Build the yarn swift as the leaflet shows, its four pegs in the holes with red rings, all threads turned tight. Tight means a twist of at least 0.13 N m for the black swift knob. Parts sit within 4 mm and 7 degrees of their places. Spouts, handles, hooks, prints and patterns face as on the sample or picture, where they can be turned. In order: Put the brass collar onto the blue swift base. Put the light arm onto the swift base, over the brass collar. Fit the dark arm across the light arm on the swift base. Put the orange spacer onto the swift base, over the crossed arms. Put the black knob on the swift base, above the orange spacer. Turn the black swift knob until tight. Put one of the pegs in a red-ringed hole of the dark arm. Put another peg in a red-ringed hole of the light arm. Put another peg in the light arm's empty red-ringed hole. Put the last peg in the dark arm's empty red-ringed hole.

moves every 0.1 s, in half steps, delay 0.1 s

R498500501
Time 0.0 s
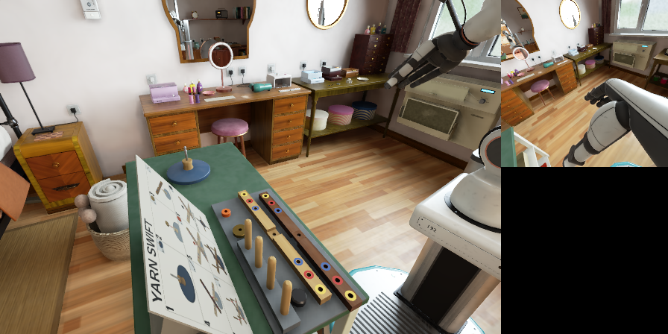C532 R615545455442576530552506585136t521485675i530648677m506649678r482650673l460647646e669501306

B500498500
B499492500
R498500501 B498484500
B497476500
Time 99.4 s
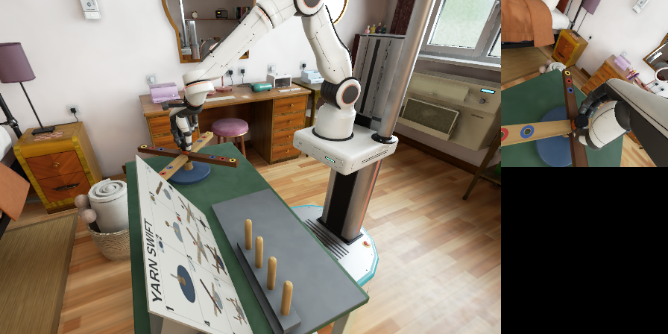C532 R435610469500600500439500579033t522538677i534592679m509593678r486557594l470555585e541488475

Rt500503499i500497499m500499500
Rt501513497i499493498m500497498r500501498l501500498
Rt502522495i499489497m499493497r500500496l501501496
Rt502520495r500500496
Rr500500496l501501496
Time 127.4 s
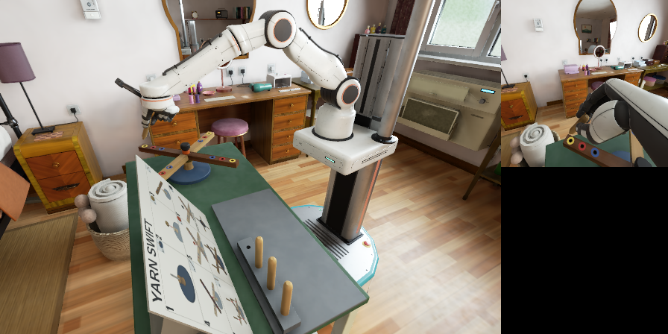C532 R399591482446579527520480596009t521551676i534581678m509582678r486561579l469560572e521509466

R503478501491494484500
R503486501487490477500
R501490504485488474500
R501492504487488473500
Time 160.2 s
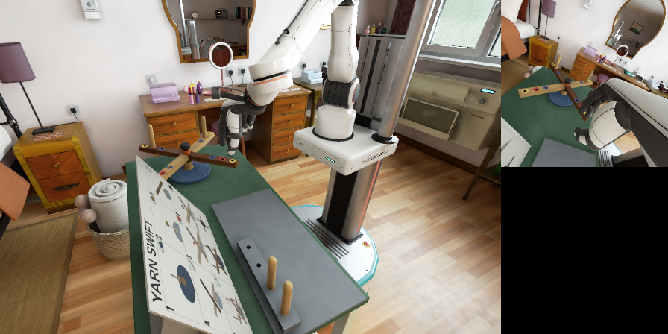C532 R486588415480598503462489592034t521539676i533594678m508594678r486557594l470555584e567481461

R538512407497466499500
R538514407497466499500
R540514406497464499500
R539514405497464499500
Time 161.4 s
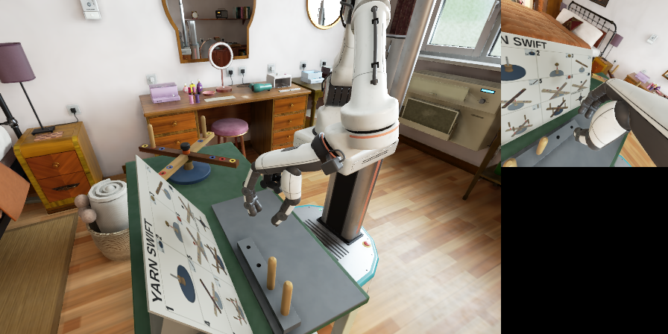C532 R512599352483598493417490555034t521539676i533594678m508594678r486557594l470555584e574495434

R525522438
R515520457
R509516473
R502510488
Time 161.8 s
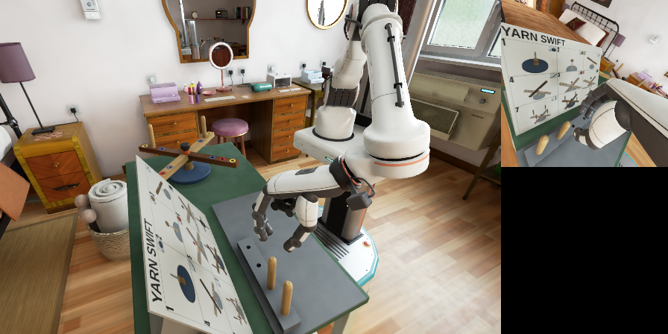C532 R516604341483598492417490555034t521539676i533594678m508594678r486557594l470555584e575502426

hold
hold
hold
hold
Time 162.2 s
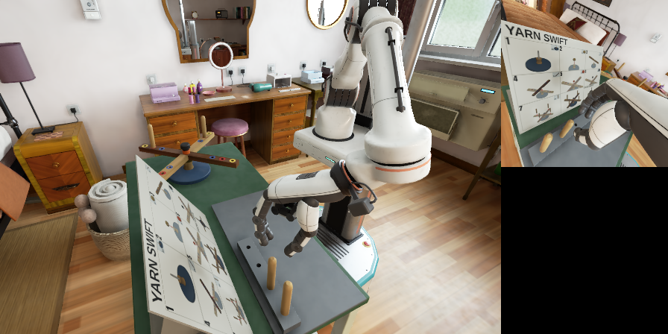C532 R516605341483598492417491555034t521539676i533594678m508594678r486557594l470555584e575503426

hold
R501498504
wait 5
R500498504
hold
hold
hold
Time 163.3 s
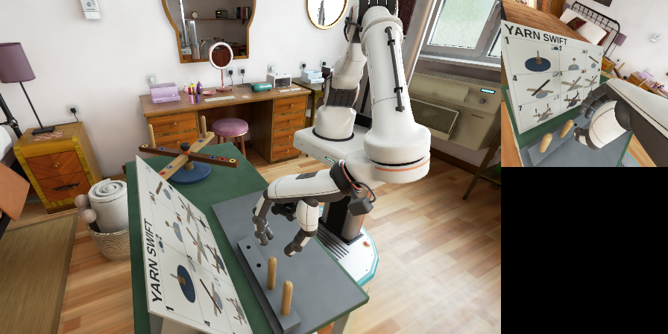C532 R516605341484598491417491555034t521539676i533594678m508594678r486557594l470555584e575502426

R496514495498500501500
R492532490
R489540489
R490536487
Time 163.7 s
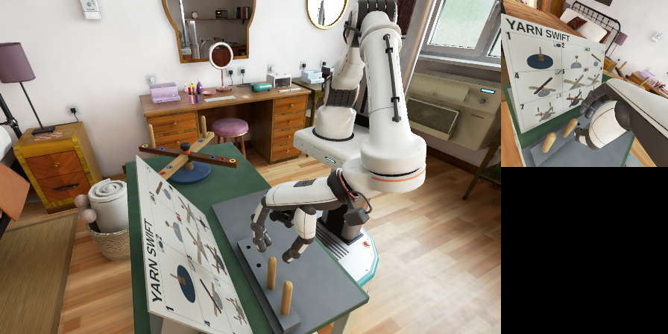C532 R515610340483598491417491555034t521539676i533594678m508594678r486557594l470555584e574505424

R493530488497500499500
R494524491
R497512497
hold
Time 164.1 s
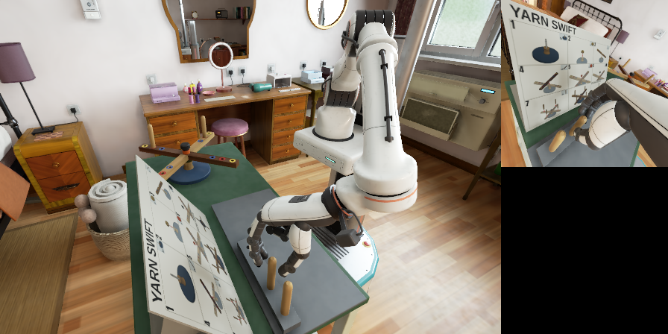C532 R513617337484598490417492555034t521539676i533594678m508594678r486557594l470555584e572510420

hold
hold
Rt500504500i500496500m500495500
hold
Rt500504500i500496500m500495500
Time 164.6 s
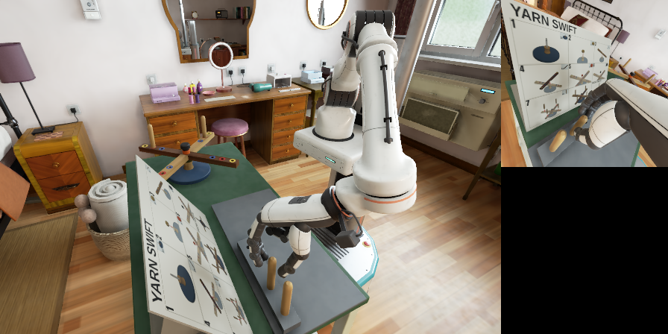C532 R513617337484598490417492555030t522541676i533592678m508592678r486557594l470555584e572510420

Rt500504500i500496500m500495500
Ri500496500m500495500
Rt500504500i500496500m500495500
Rt500504500i500496500m500495500
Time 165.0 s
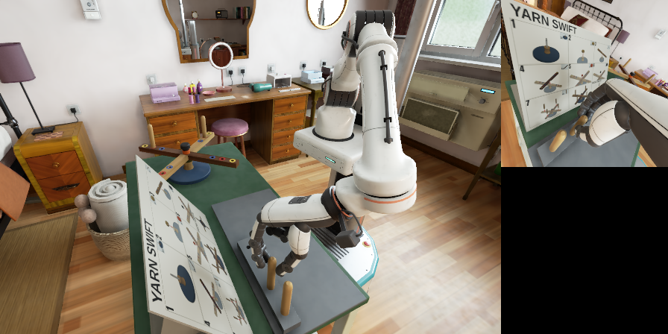C532 R513617337484598490417492555019t522546676i533587678m508585678r486557594l470555584e572510420

Rt500504500i500496500m500495500
Rt500504500i500495500m500495500
Rt499499500i500498500m500495500
Rt500504499m500499499r500500499
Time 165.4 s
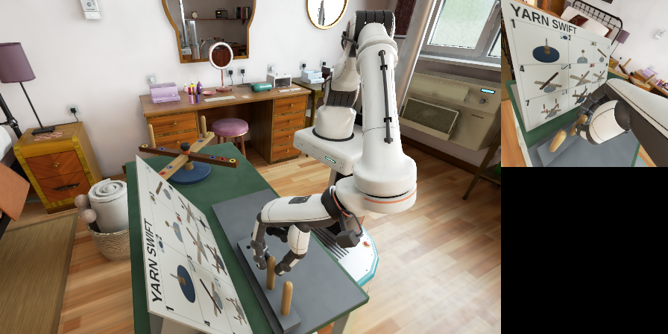C532 R513617337484598490417492555012t522548677i534583678m508580679r486557594l470555584e572510420

Rt501510497i499498499m500498498r500500496l500501497
Rl501501496
Ri499497498m500497498r500500496l501501496
Rt500508498i499495498m500495498r500500496l501501496
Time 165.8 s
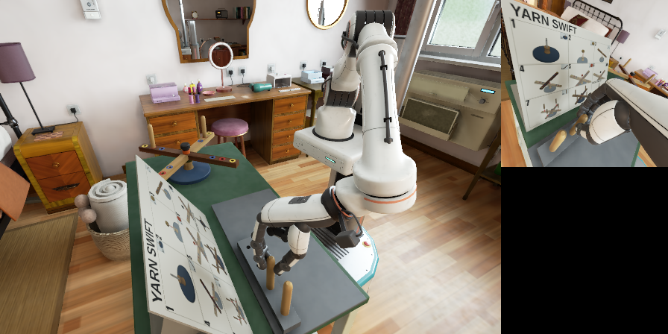C532 R513617337484598490417492555010t522550676i533583678m509580678r486557590l470556581e572510420

Rr500500496
Rt500509498r500501496l500501497
Rr500501496l500501497
Rr500501496l500501497
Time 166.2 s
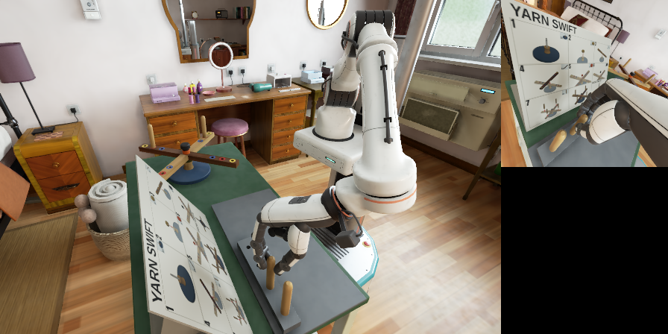C532 R513617337484598490417492555010t522550676i533583678m509580678r486557585l470558577e572510420

R499488503i499494499m500495498r499501496l500501497
R499470503t500510497
R496456512r499502498l500501498
R490450528
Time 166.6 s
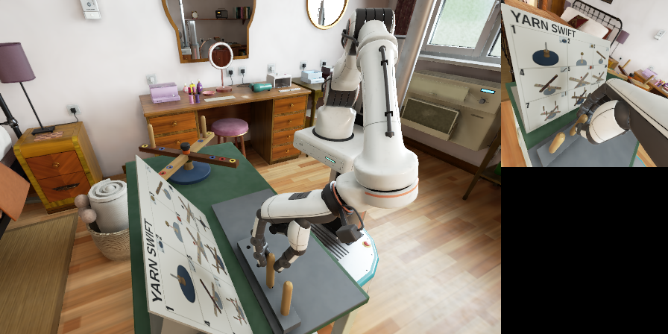C532 R513613337484598490417492555010t522550677i533583678m509580678r486558581l469559573e573509421

R476454553500502500500t500511497r500502499
R461460576i499494498r500502499
R450466591500506500500t500512496m500494497
R445470593500514500500
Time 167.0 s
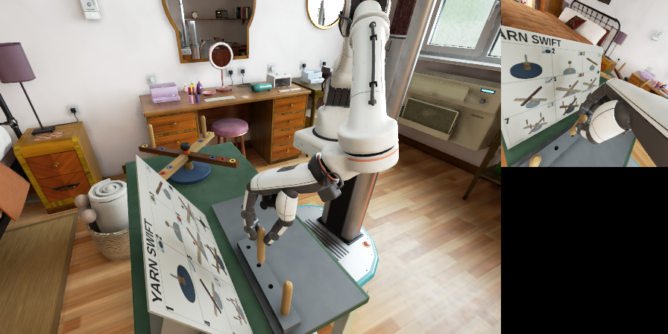C532 R506604349484598490417492556010t522550677i533582678m509580678r486561580l469560572e571499430

R443476590503520501500
R442478586503526501500
R438478587503530501500
R435478586502532499500
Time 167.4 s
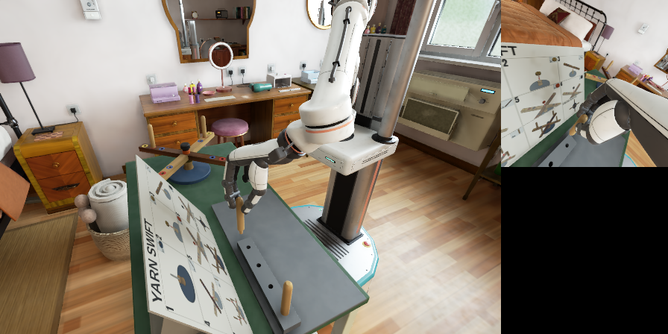C532 R493599369482598492427492568009t522550676i533582678m509579678r486561579l469560572e568492440

R432480583502532499500
R431480581501532502500
R429482580501532502500
R426482579503532501500
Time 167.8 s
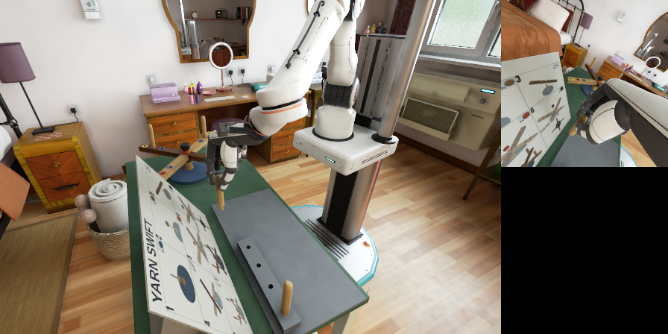C532 R479595387481598497445493583009t522550676i533582678m509579678r486561579l469560572e561490445

R424484580503532501500
R423484576503532501500
R422486574501532502500
R421486572501530502500
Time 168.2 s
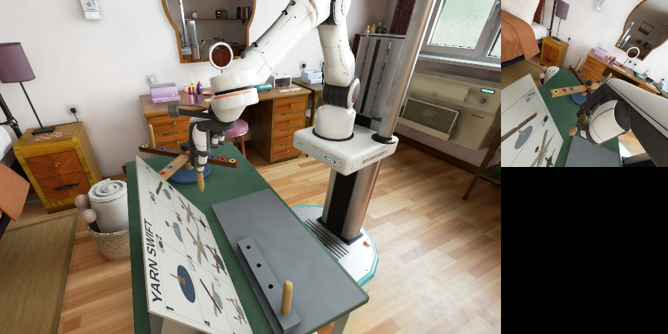C532 R460591405481598502470492595009t522550676i533582678m509579678r486561579l469560572e550494448

R417488572501528502500
R415488568501526502500
R416490566501522502500
R416492564501514502500
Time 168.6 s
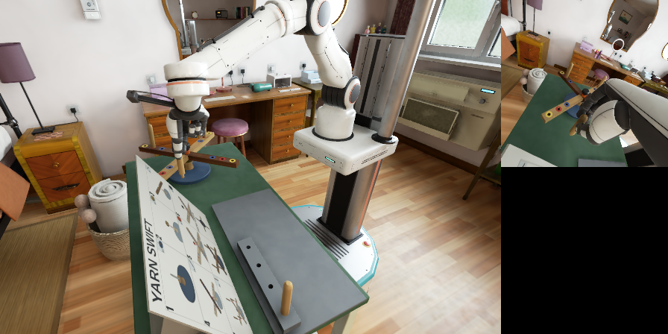C532 R443589418482598506487492599009t522550676i533582678m509579678r486561579l469560572e541499449

R421496555501508502500
R432500546
R447504534
R464508523501498502500
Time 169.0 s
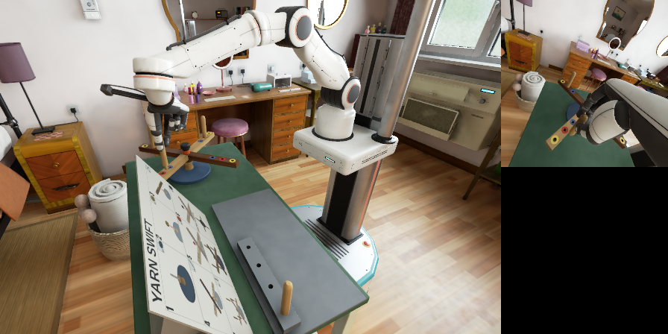C532 R426589431483598507493492599009t522550676i533582678m509579678r486561579l469560572e529508451

R481510512
R493506505
R500500500
hold
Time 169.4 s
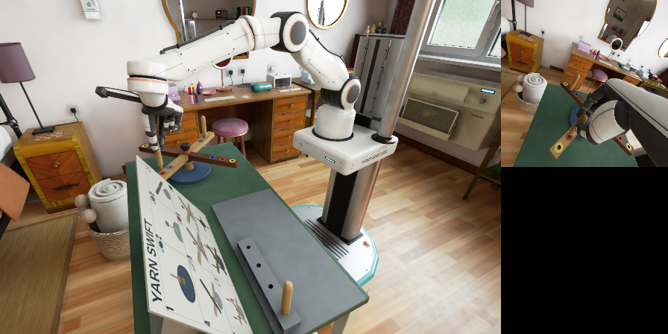C532 R423591432483598507492492599009t522550676i533582678m509579678r486561579l469560572e527510451

hold
hold
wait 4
R503500501
hold
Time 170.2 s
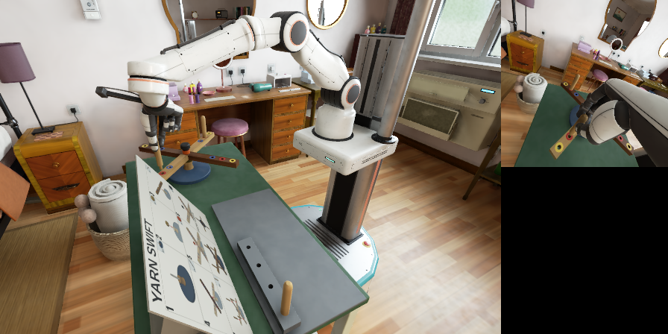C532 R423591432482598507492491599009t522550676i533582678m509579678r486561579l469560572e527510451

R503498501
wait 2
R502506499502500499500
R504514499504500500500
R504518499
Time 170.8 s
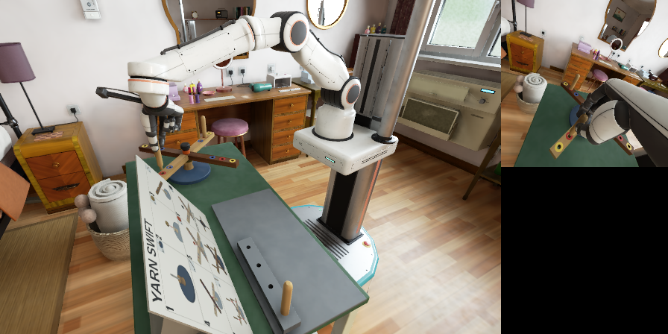C532 R423592432482598508492490599009t522550676i533582678m509579678r486561579l469560572e527511450

R503514501
R501510502
R501508502
R499508498502500499500
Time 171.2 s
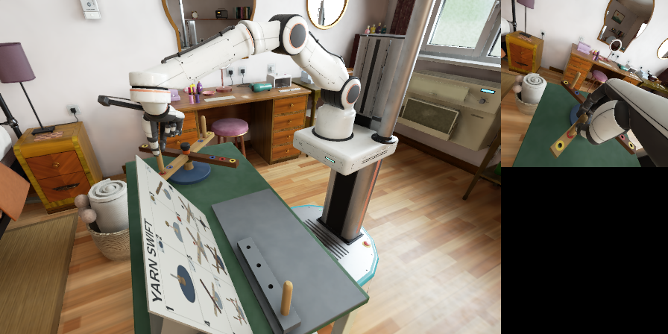C532 R424595431482598509492489599009t522550676i533582678m509579678r486561579l469560572e527512450

R500510496506500498500
R500510494507500497500
R498510494506500498500
R499508498504500499500
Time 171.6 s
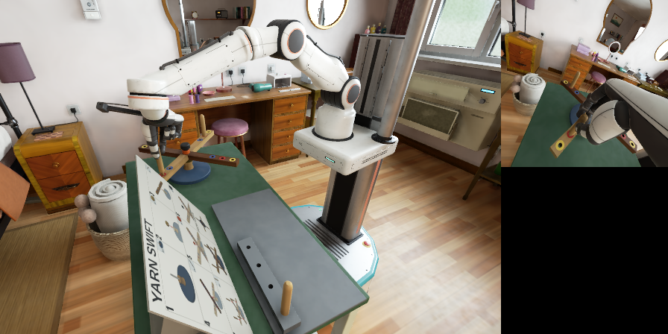C532 R423597430483598512492486599009t522550676i533582678m509579678r486561579l469560572e525515448

R503506501
hold
hold
R501504502
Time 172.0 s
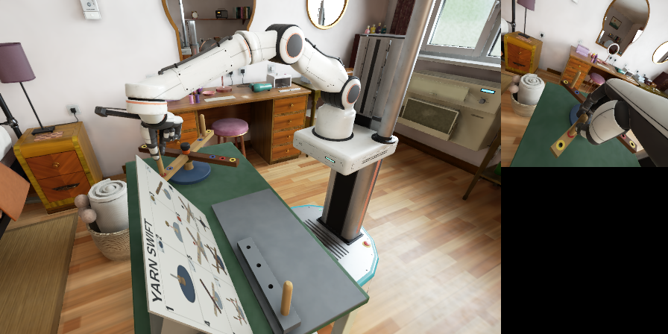C532 R423598430484598514492484598009t522551676i533582678m509579678r486561579l469560572e524517447

hold
Rt500515496i499492497m499493498l501500501
R503506503t502526490i498486494m499488494r500500501l501499502
R503510503t503535485i497482492m498483491l501499501
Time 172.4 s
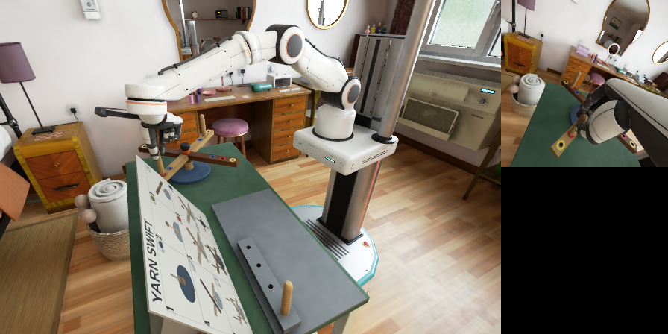C532 R423598430484598514492484598009t522551676i534582678m509579678r486561580l469560572e524518447

R503512501t503535485
R503514501i495481493m499483492r500500499l500500499
R503514501t502532487i495479492m501485493
R501514504i494477491m501490495
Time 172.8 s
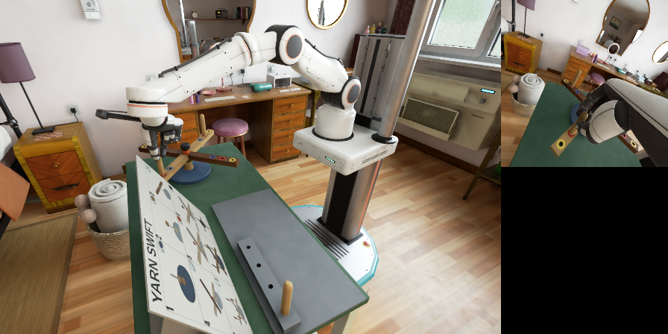C532 R423600430484598514492484598000t523557674i535586679m507569673r486561580l469559573e524518447

R503514503t502527488i493473489m501499500
R503516503
R501516502t501527488i494474489r499501499
R501516502i495475490m500500501
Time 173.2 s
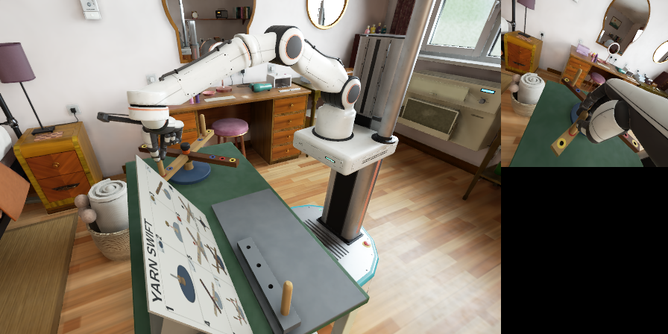C532 R423602430484598514492484598000t524558674i535587679m508568673r486561580l469559572e524519447

Ri494471488
R503514503
Rt500527489i492470488m501499501
Rt502529487i492477492m500492496
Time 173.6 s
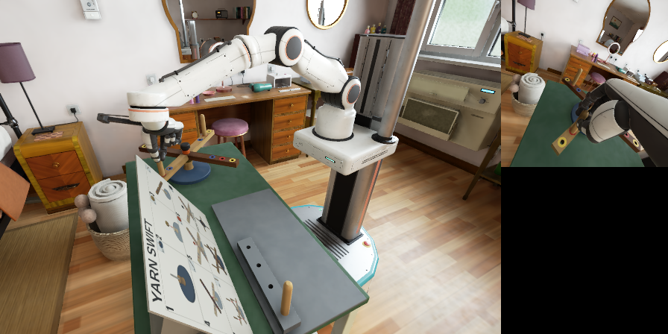C532 R423602430483598514492484598000t524560673i538585679m508568673r485561579l469559572e524519446

hold
hold
hold
hold
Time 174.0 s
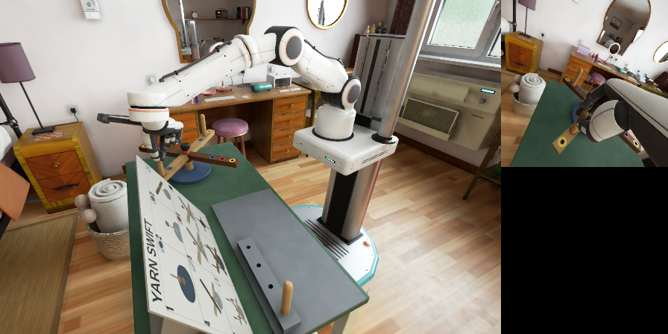C532 R423602430483598514491484598000t524561674i537587679m508568673r485561579l469559572e524519446

R503516503t502527488m500493496
R504518499t501526489
R504518499t501525489i494476492m500494497
hold
Rt500523490m500495498
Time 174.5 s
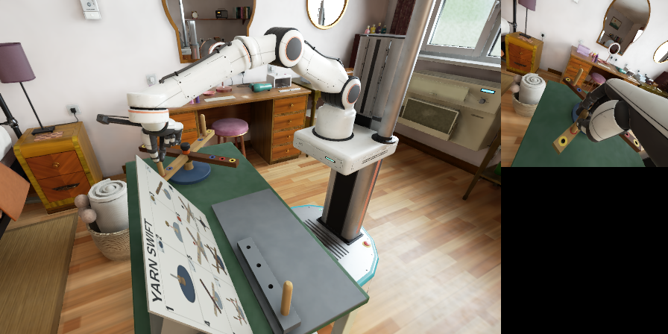C532 R423602429483598514491484598000t525561674i537587680m508567673r485561579l469559572e523519446

hold
Rt500522490i493477492m500496498
hold
R504514505t500517493i494483494m500497498
R504506505t500506498i498494498m500499499
R504498505t500499500i501500500m500501500
R505494507t500498500i500501500m500501500
